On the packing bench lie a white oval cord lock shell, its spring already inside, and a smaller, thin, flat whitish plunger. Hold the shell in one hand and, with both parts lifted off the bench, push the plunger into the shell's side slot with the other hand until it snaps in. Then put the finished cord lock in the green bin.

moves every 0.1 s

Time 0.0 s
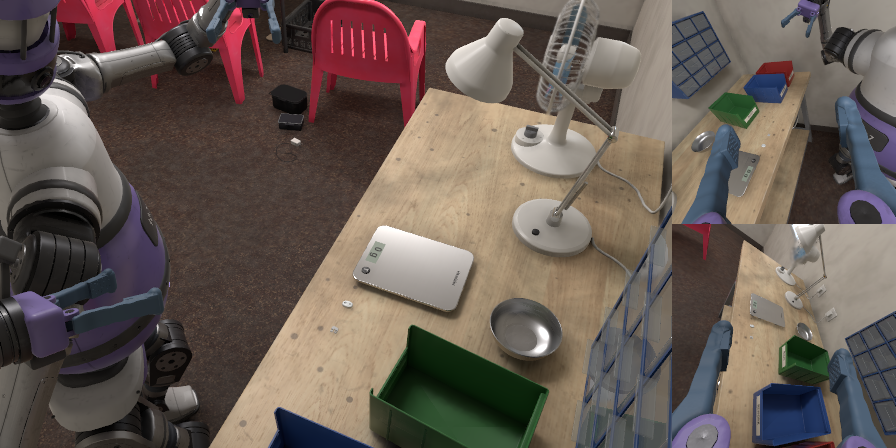C545 R437636359569534564572462442100e385695312 L457623488497529404400499502100e411668562

L500500500500500500460
L502503497499498502460
L504508491499495504460
L507515485498491508460
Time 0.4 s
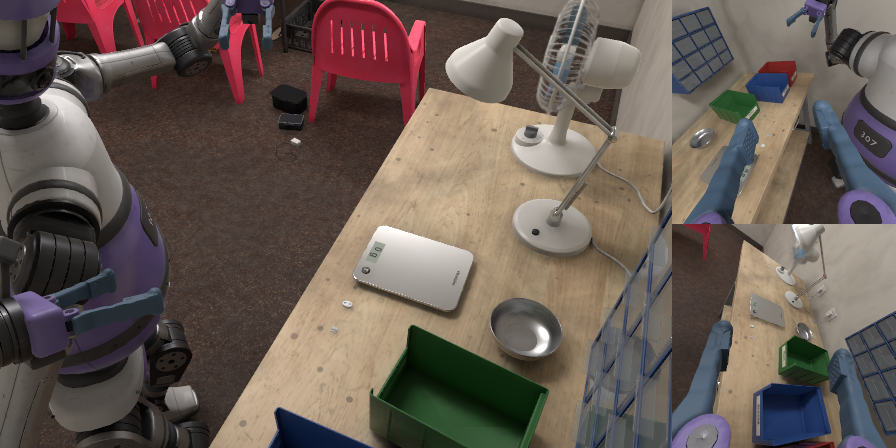C545 R437636359569534564572462442100e385695311 L459625486501528404400495497057e411669562

L510520480497488510460
L511523478497487511467
L511523478497486512500
L511523477497486512500
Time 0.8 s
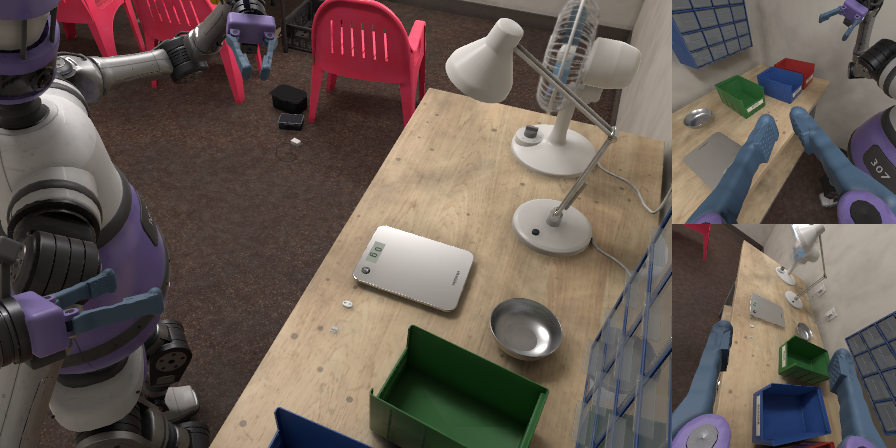C545 R437636359569534564572462442100e385695311 L464635476516526405405476478015e408675564

L511523477497486512500
L512524478497486512500
L512525478496486512500
L511524478496486512500
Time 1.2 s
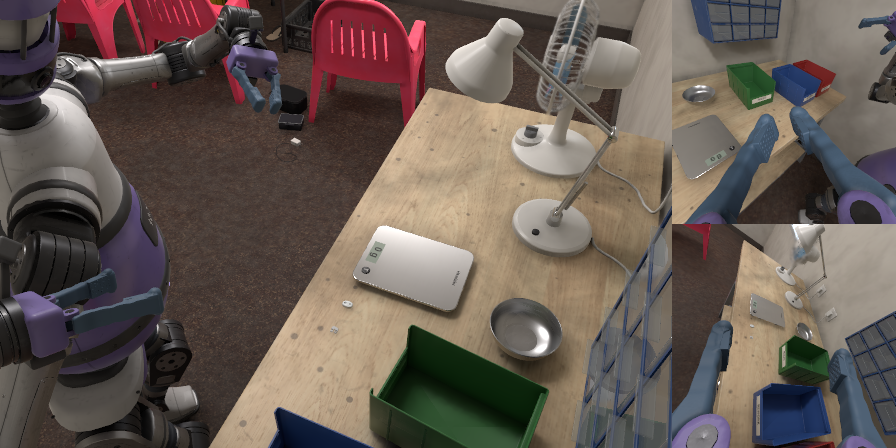C545 R437636359569534564572462442100e385695311 L469646465531525408418458460015e406678564

L511524478497486512500
L511525478497486512500
L511525478497486512500
L510525478497486512500
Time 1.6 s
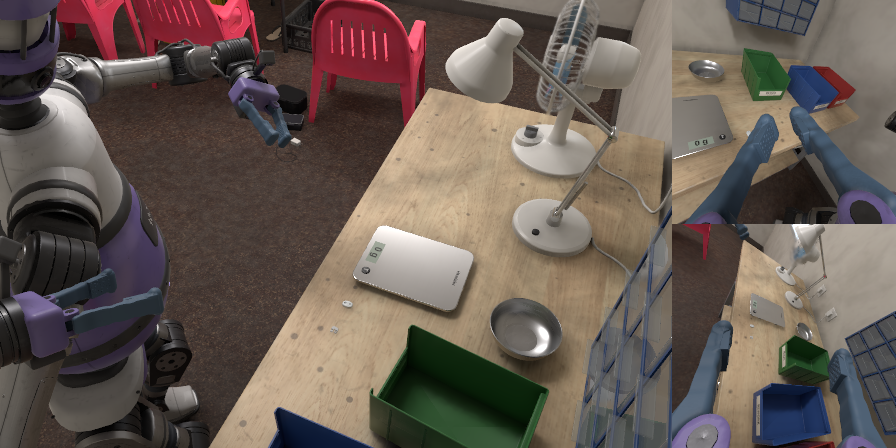C545 R437636359569534564572462442100e385695311 L473657456545529416437443447015e408678562

L511525478497486512500
L511526478497486512500
L511526479497486512500
L511526479497486512500
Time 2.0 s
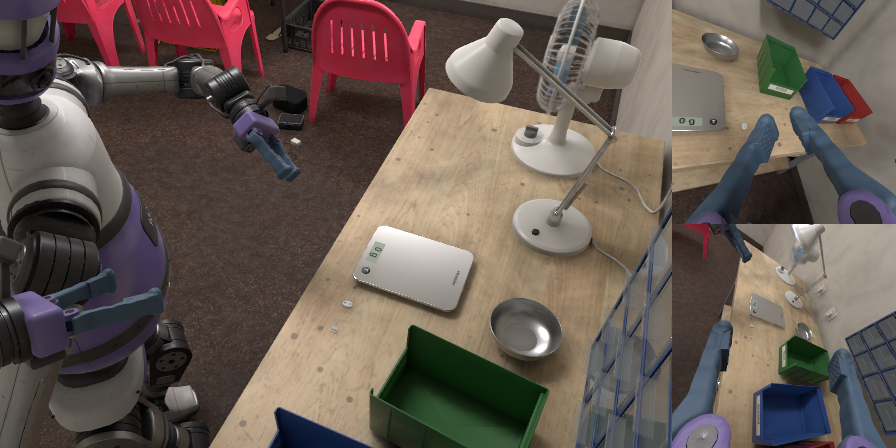C545 R437636359569534564572462442100e385695311 L478669446556534425461431439015e414682554

L511526479497486512500
L511527478497486512500
L511527478497486512500
L511527478497485512500
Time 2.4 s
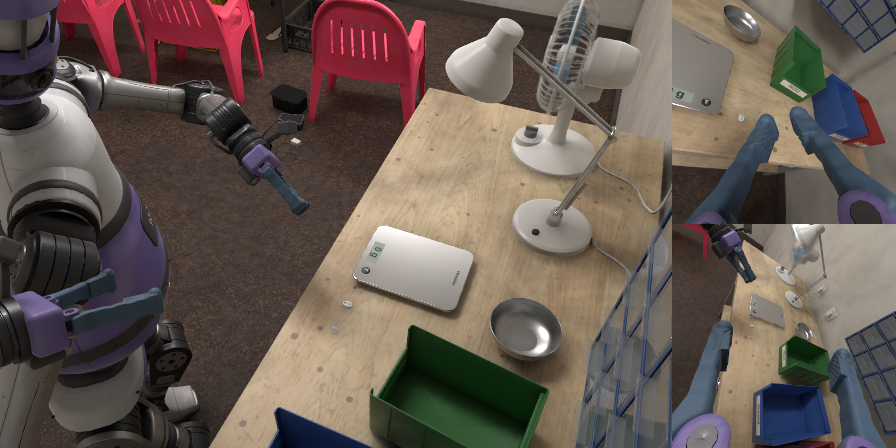C545 R437636359569534564572462442100e385695311 L483681436564542436488423437015e419691540

L510527478497485512500
L510527478497486512500
L510527479497486512500
L510528479497486512500
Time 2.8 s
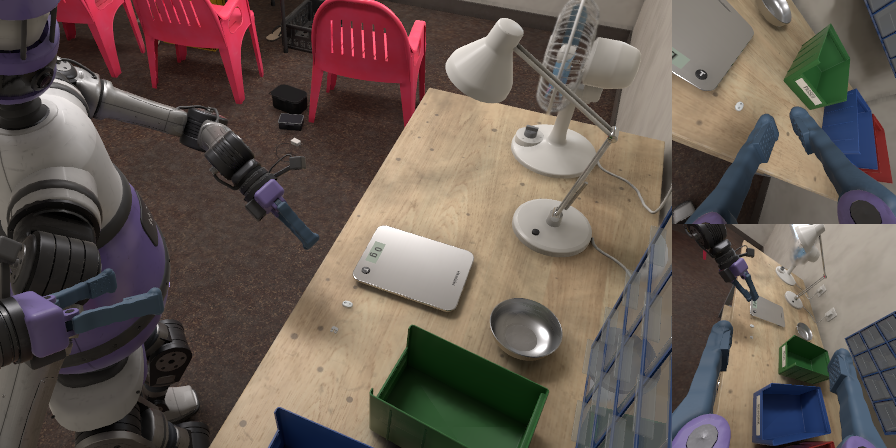C545 R437636359569534564572462442100e385695311 L487693426568552448516421441015e422698523

L510528478497487512500e503507466
L509528478497487512500e506499470
L509528478497486512500e510490474
L509527478497486511500e512485475
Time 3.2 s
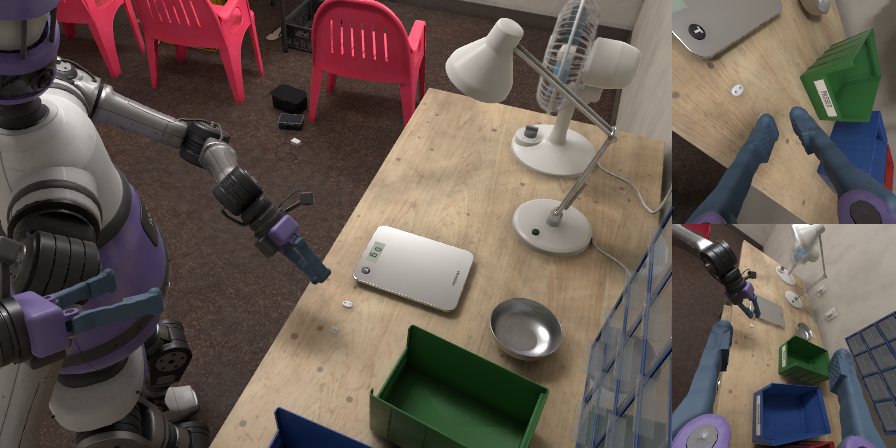C545 R437636359569534564572462442100e385695311 L492706416567563460542424451015e424698509

L509528478497486511500e511482474
L509527480497487511500e510481475
L508524482497489511500e509481476
L506520485498491509500e507483480
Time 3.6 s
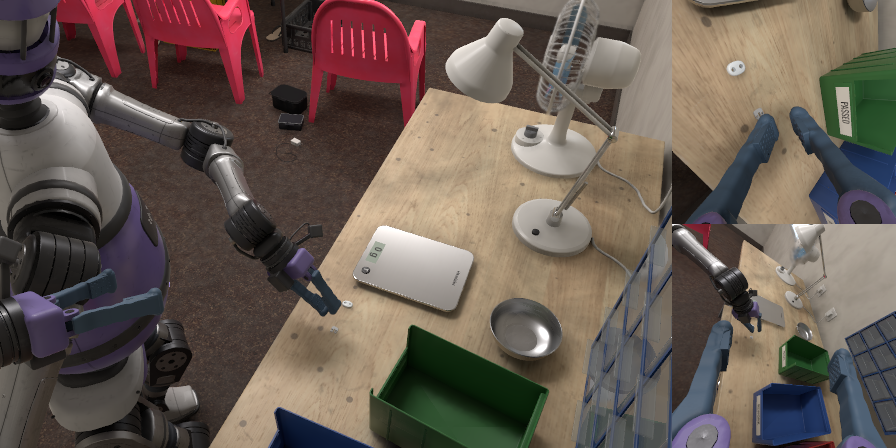C545 R437636359569534564572462442100e385695311 L495716408563571468561430463015e429690498

L504514489498493506500e505486484
L502508493499496503500e503490491
hold
L500501500500500501500
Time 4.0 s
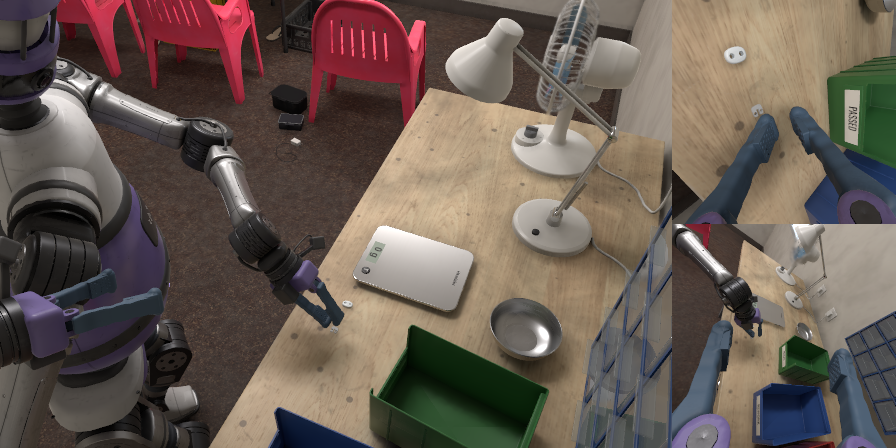C545 R437636359569534564572462442100e385695311 L496720405561574472567433468015e430685493

L500500501
hold
L503503500500503500500
L507507500500508500500
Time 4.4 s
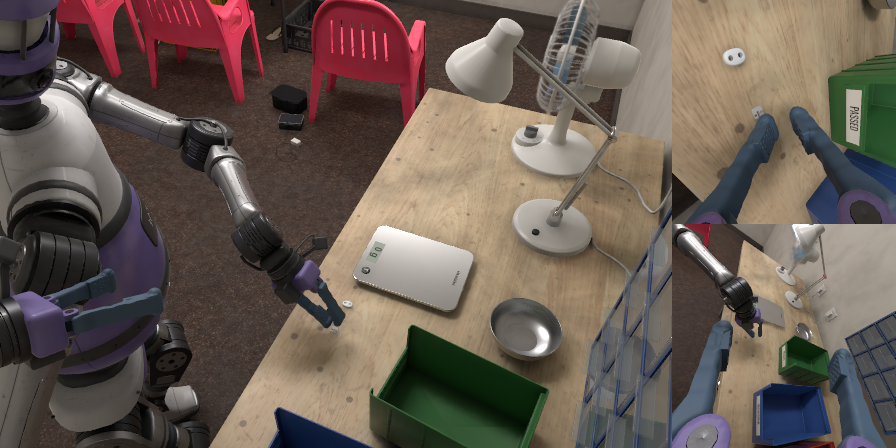C545 R437636359569534564572462442100e385695311 L497721405559575470566433466015e430685493

L507511500500508500500
L505513500500504500500
L503512500
L501509500
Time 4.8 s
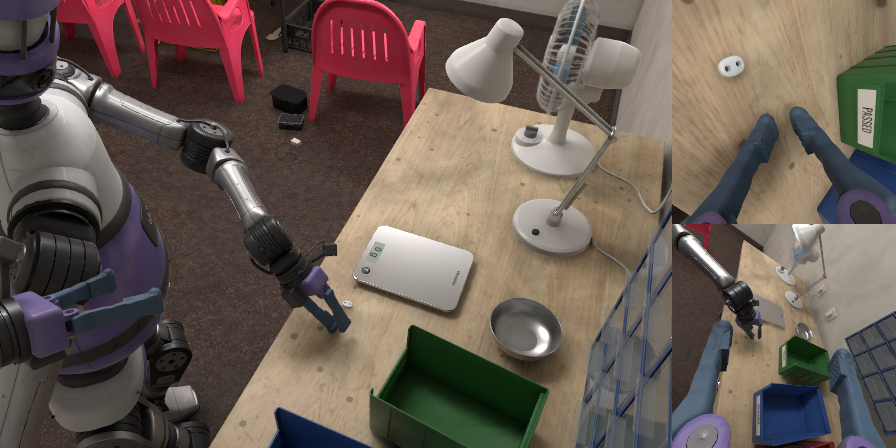C545 R437636359569534564572462442100e385695311 L499726405557575467564434462015e430687494

L500505500
L500502500
hold
hold
L500502500
L500504500
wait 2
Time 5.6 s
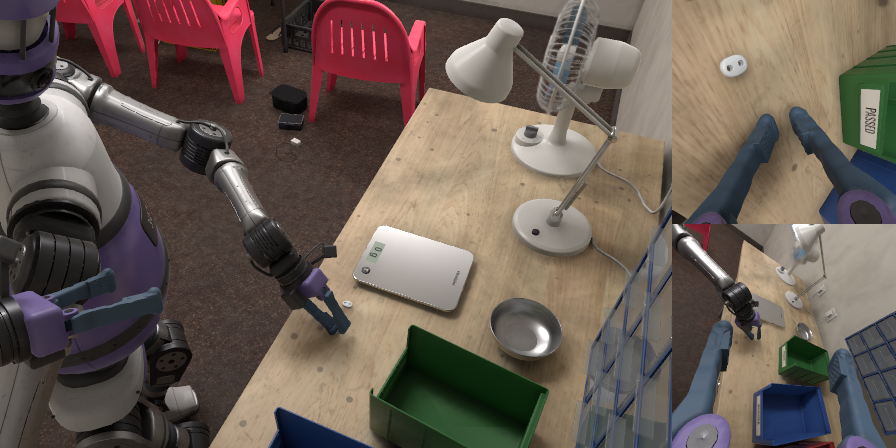C545 R437636359569534564572462442100e385695311 L499727405558574466564433462014e429687494

L495503502
L489502505500499500500
L485502508500498500500
L482502509500497500500
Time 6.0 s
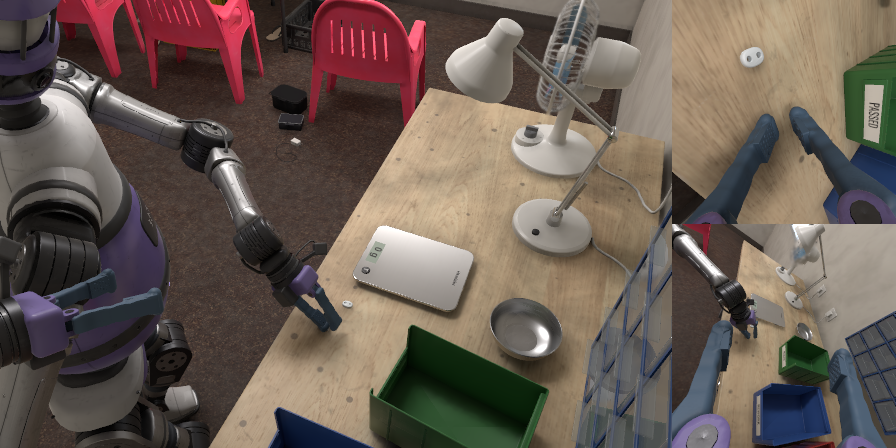C545 R437636359569534564572462442100e385695311 L494727407559574467564433464014e429689497

L480502510500497501500
L479502511500497501500
L478502511500497500500
L478502511500497500500
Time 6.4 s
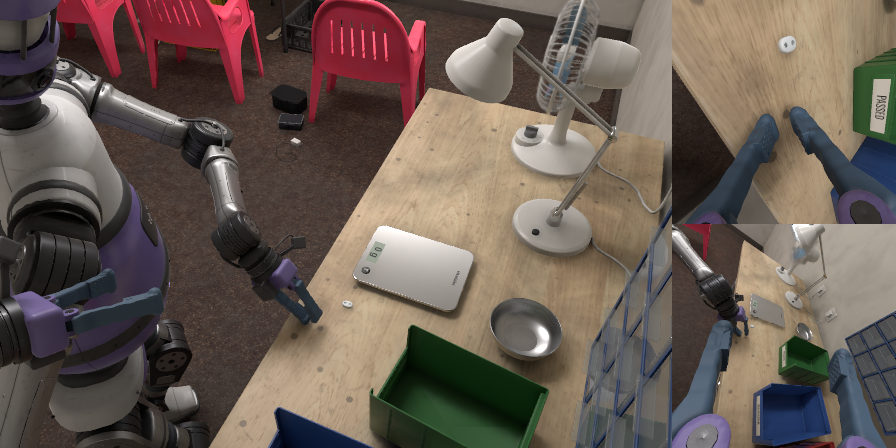C545 R437636359569534564572462442100e385695311 L485727412560574470566432467014e427693504

L481502510500497501500e498503511
L485502508
L489502505501499501500
L493502503
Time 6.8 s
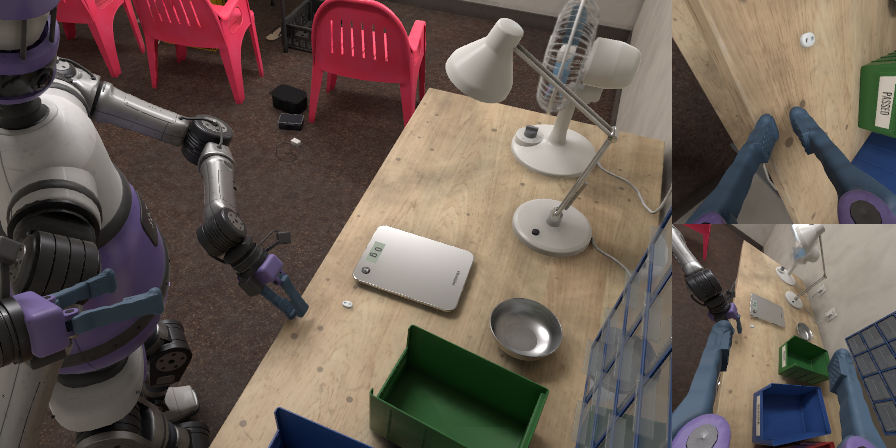C545 R437636359569534564572462442100e385695311 L479727414561574471567433468015e427694508

L497499502500499500500
L497495502
L491495504499500498500
L485498507498501496500
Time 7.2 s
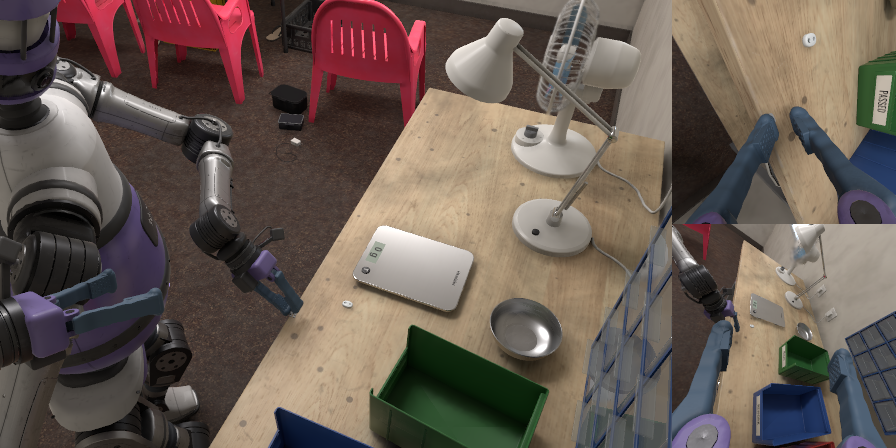C545 R437636359569534564572462442100e385695312 L476726416562572471566431469015e426694509

L488500505498501496500
hold
hold
hold
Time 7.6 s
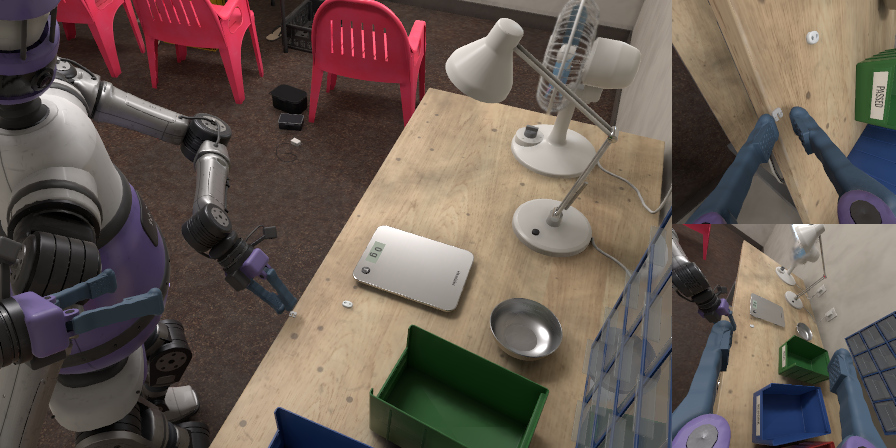C545 R437636359569534564572462442100e385695311 L474726417564570469564429470015e425696512

L503506503
L505512505
L506512504
L505509502
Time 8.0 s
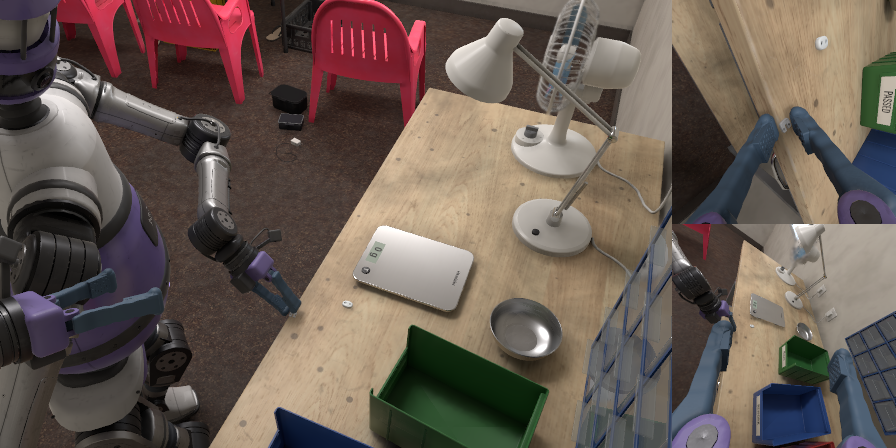C545 R437636359569534564572462442100e385695311 L476730418564570469564429470015e424697513

L503508501
L501507500
L499504501
L498502501
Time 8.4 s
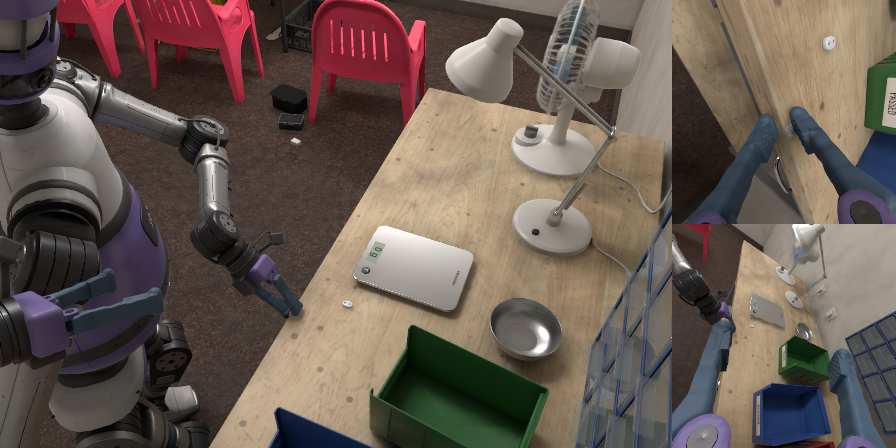C545 R437636359569534564572462442100e385695311 L476732419564570469563429470015e423699514

L497502501
L497502501
hold
hold
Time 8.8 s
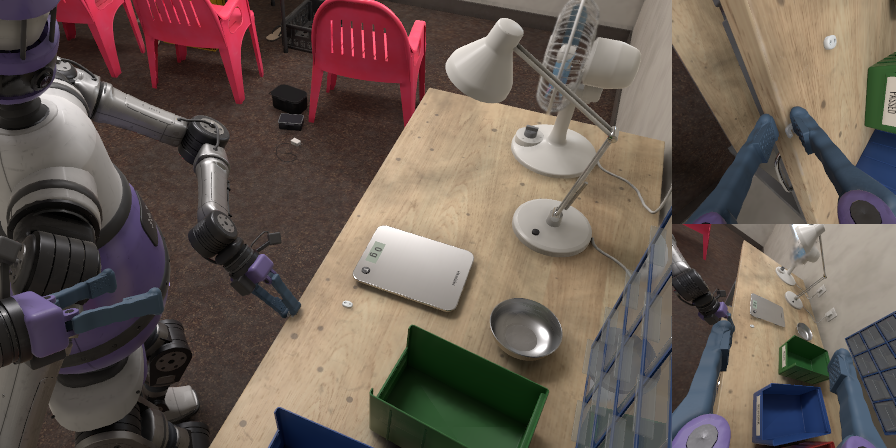C545 R437636359569534564572462442100e385695312 L475732419564570469563429470015e423699514

L500502501
hold
R500500500500500500460 L500501501501500501485
R500500500500500500460
R500500500500500500460
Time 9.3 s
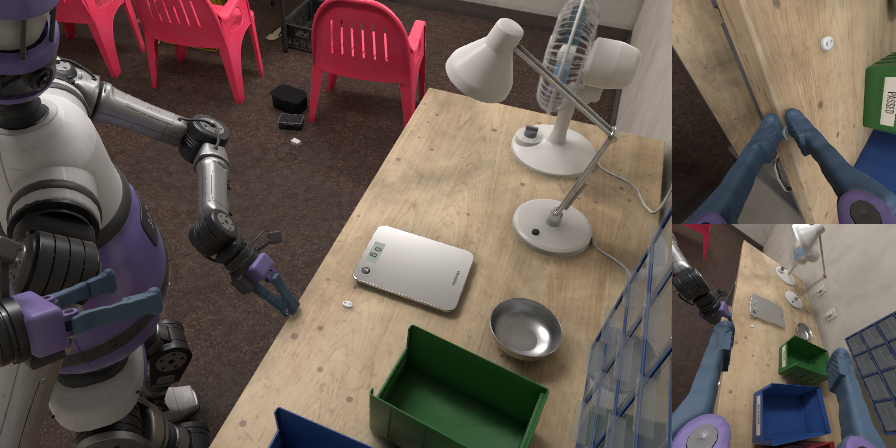C545 R437636359569534564572462442088e385695312 L476731419564570469563429470003e423699514

R501500500500500500460
R501500500500500500460
R500500500500500500464
hold
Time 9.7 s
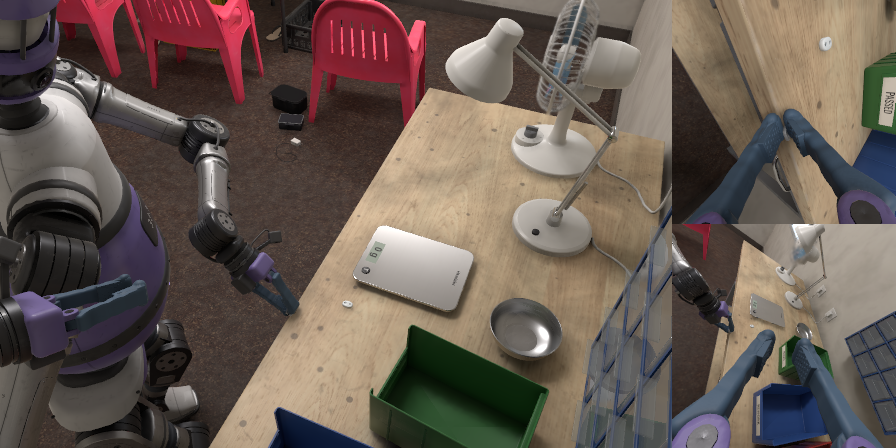C545 R437636359569534564572462442021e385695312 L476731419565570469563428470002e423699514

hold
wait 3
L498504501
R502501499 L498501501
R507505494498501501500 L497496502501500501500e503495501
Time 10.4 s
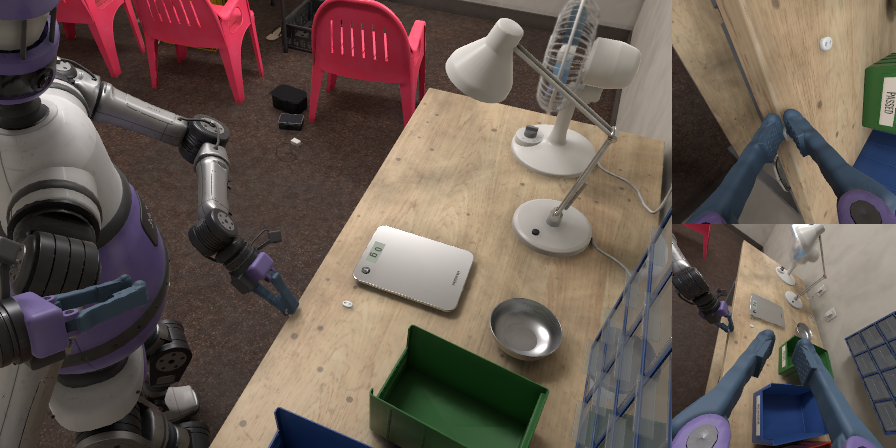C545 R437636359569534564572462442021e385695312 L476731419564570469564429470002e423698514

R513510487496502501500 L498490502e504493502
R519515480494502501500 L501483504501502498500e504491505
R525519476493503502500 L503480507502504495500e505489510
R530521478492504502500 L508480512503507492500
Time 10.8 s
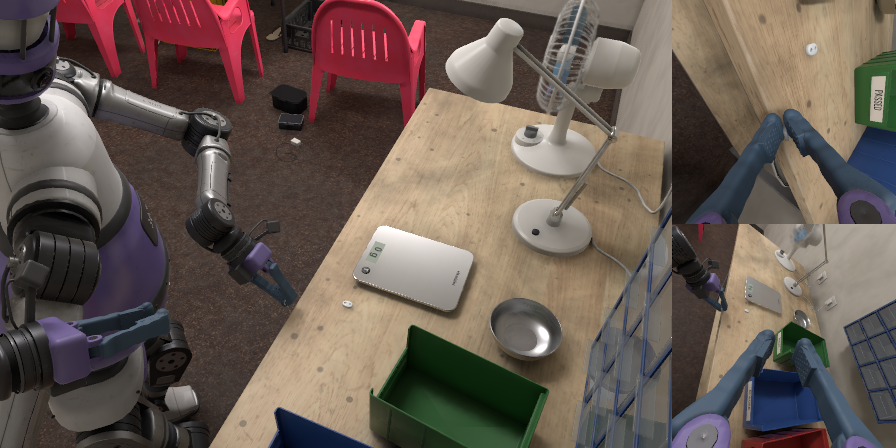C545 R445642351570540559571459443021e384697313 L476724421566569469560428467002e425694517

R533521483491504502500 L511482515505509489500
R535520489492504502500 L513483517506510487500
R537519494492504502500 L513484517506511487500
R538519499492504502500e507492494 L513484517505511487500
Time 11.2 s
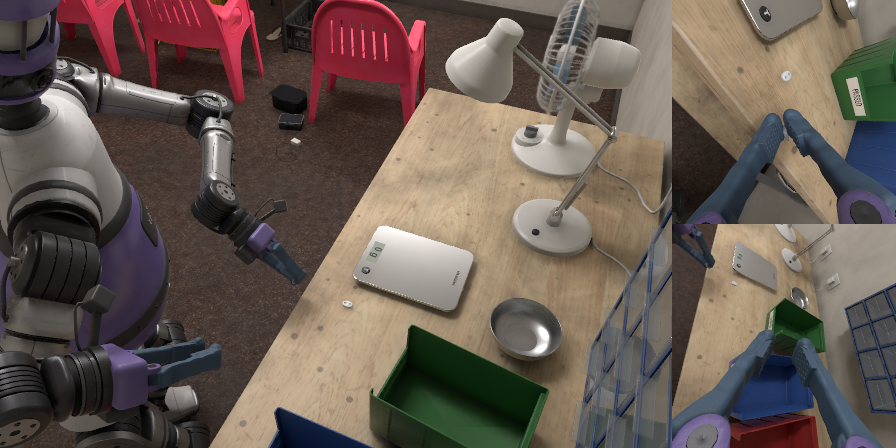C545 R461651345571549550570454445021e384695311 L481716428572559464540422452002e426688527

R538518504493504502500e509491493 L514484517505511487500
R538516509494503501500e510487492 L513485517505511488500
R536515512494503501500e512485491 L512485516505511488500e491499522
R531512513495503501500e513485491 L510486512505510489500e475539509
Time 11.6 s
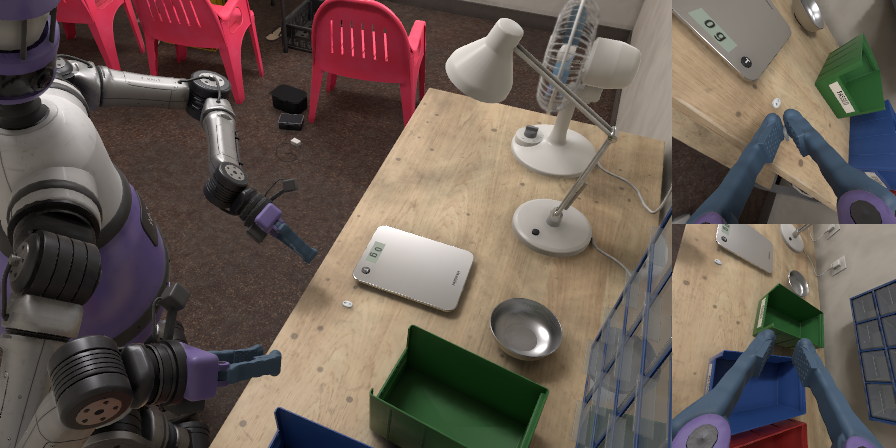C545 R477659348572556542569451447021e389689308 L487709435575548455516420442002e424684537

R527510514496502500500e513485492 L510489513504508490500e470550502
R525510515497502500500e514485493 L510491516504507490500e481523509
R527511519496502501500e518481492 L511489516504508489500e493495518
R530512523495502501500e524476491 L512486516505510488500e497483522
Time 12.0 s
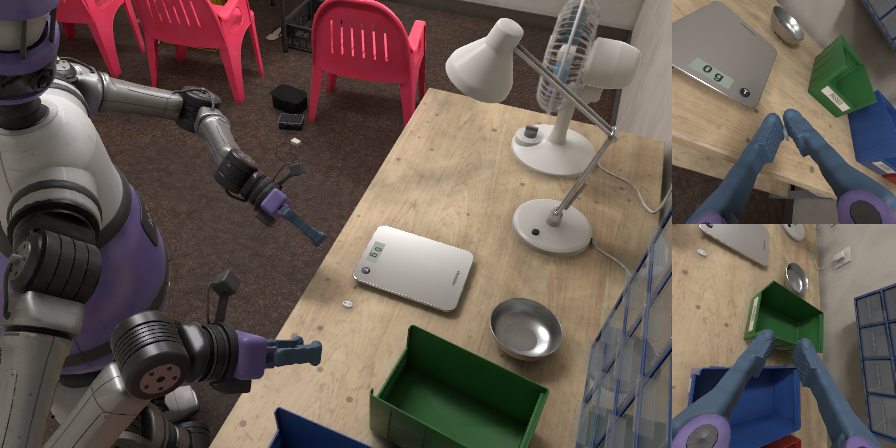C545 R489664355572559536568449448021e396682304 L491704442576539448495424436002e416695542

R529513527495502501500e527474492 L513486516506511487500
R526513531495502501500e531473495 L512486517505511487500e496484519
R523513533495502501500 L512486517505511488500e495486517
R521513534496502501500 L512486517505511488500e496484516
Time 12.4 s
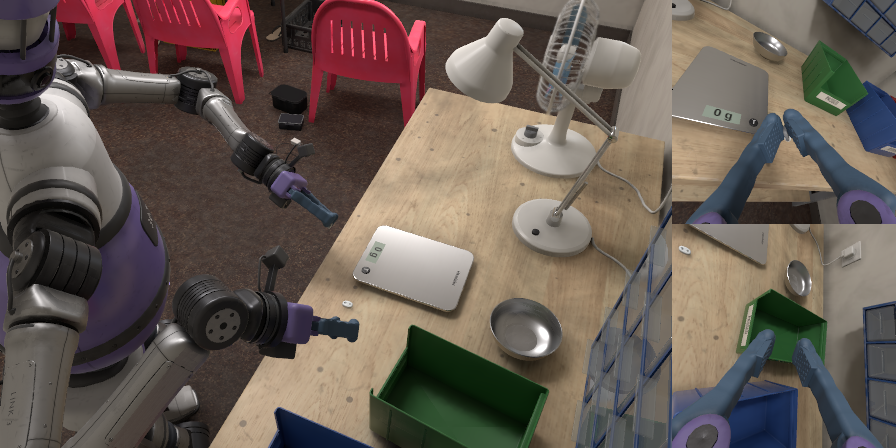C545 R501670367571564529568446450021e410669301 L497698449573529438470433433002e414687551

R519514535496502501500 L512486517506511487500e498480515
R517514536495502501500 L512486517506511487500e500473515
R513515537495503501500 L512487516505511487500e503465513
R509516538495503501500 L512487517505511487500
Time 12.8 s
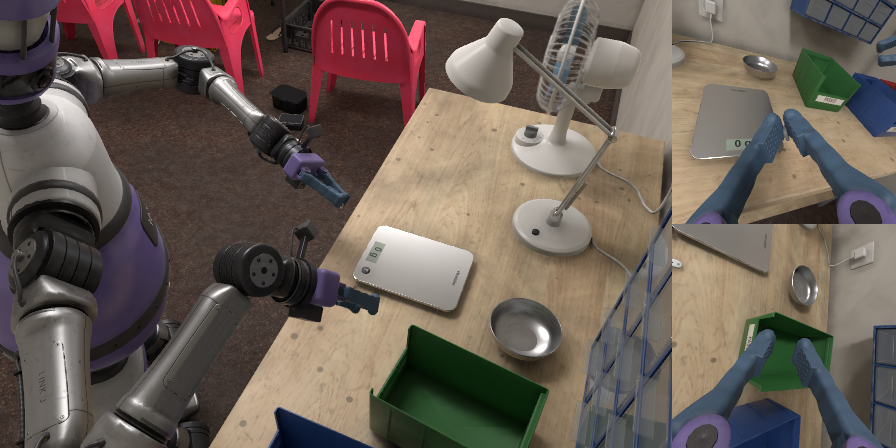C545 R509676383571567521567444452021e428655305 L502692456567520428446447435002e414675557

R504517538494502501500 L512487517506511488500
R500518537494502501500 L512487518506510488500
R497520535493503502500 L511486517506510487500
R493522533492503502500 L511487517506511487500
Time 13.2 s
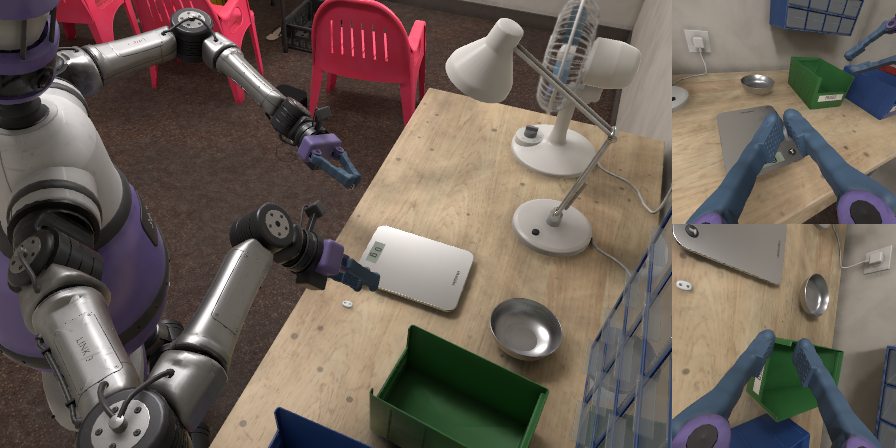C545 R510684399570570512567441455021e448643316 L508686464558514420427465441002e417655558

R489525530491503502500 L511488517506511488500
R485529525491504503500e536485542 L511488516505511488500
R482531518490505503500e532489542 L511488516505511488500
R481533513489505503500e529497543 L511489516506511487500e509488486
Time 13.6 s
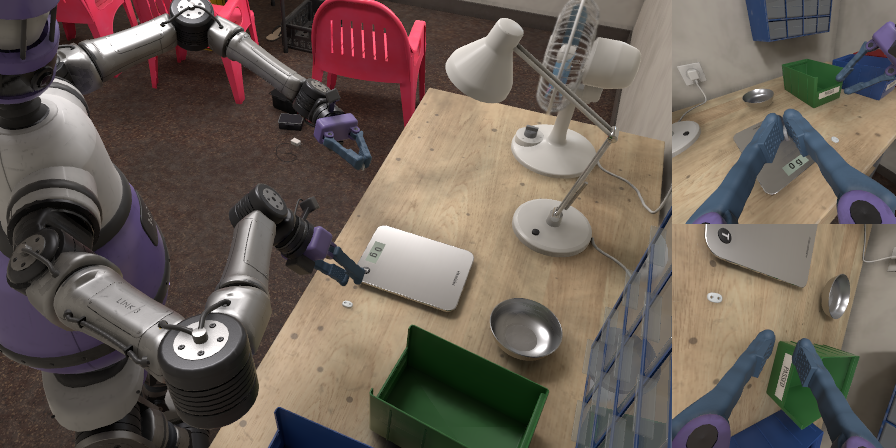C545 R504697411568573497566437459021e464637334 L513680472546511412413485452002e420647554

R484537510488505504500e527503544 L512489517506511487500
R491537509488505504500e524507545 L511489516505510488500
R501533511489504503500 L510491515504509489500
R508526513491503503500 L508492513504508490500
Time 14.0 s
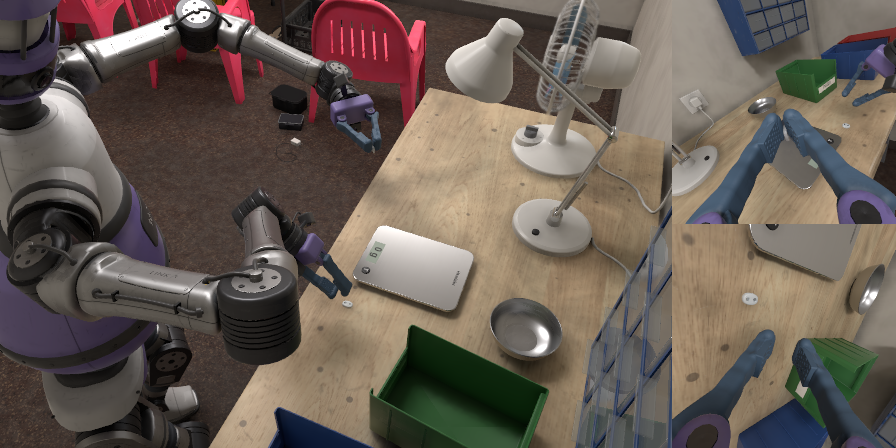C545 R500712415563574479567434466021e475640354 L518676479534511407406505466002e424645547

R509520510494503502500 L506494509503506493500
R507514507496502501500 L504496505502504495500
L502499502
R501501501
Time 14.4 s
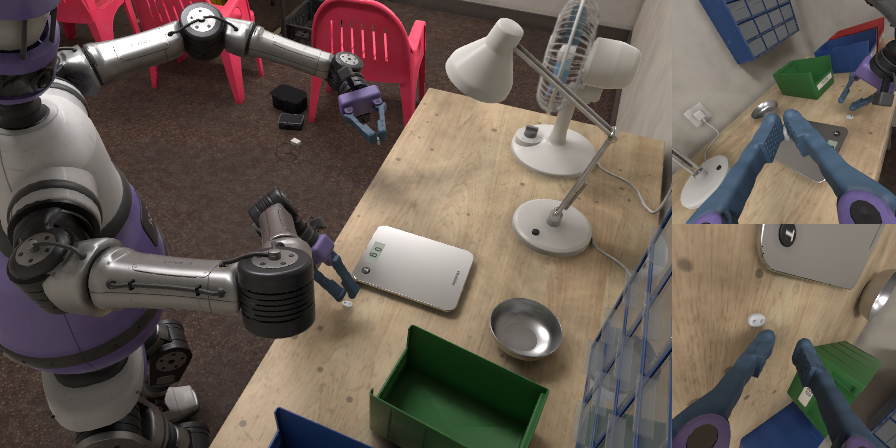C545 R503719419561574471567433469021e478643363 L520674482529512405405514473002e427647543

L500499500500500500500
L500499500
R501501500
R505505501
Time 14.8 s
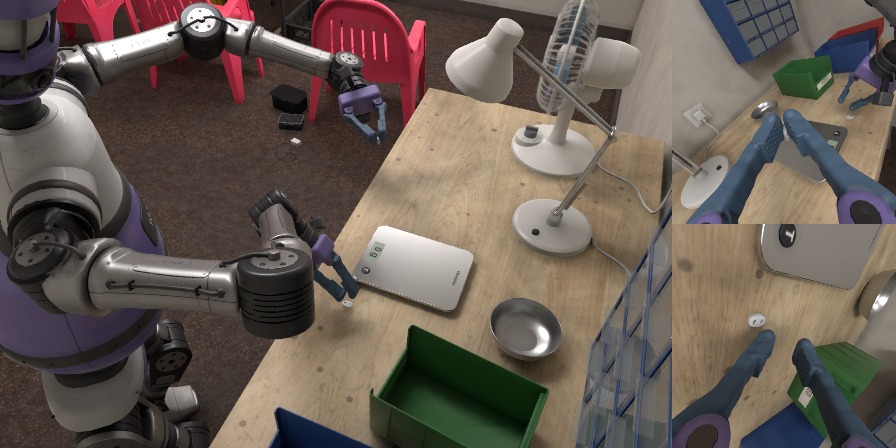C545 R503719419561574472567433469021e478643363 L520674482529512405405514473002e427647543

R508509501
R508513501
R505513501
R502510500
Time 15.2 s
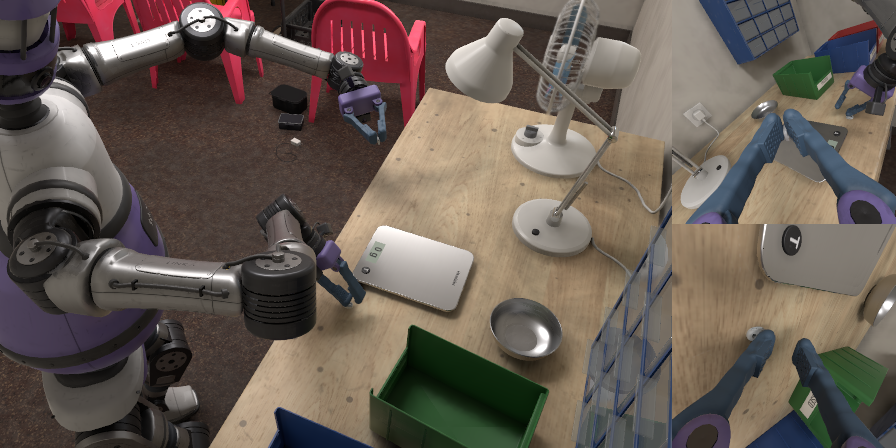C545 R506724419561574472567433469021e479646364 L520674482529512405405514473002e427647543

R499507500
R495504502
R489502505
R484502507
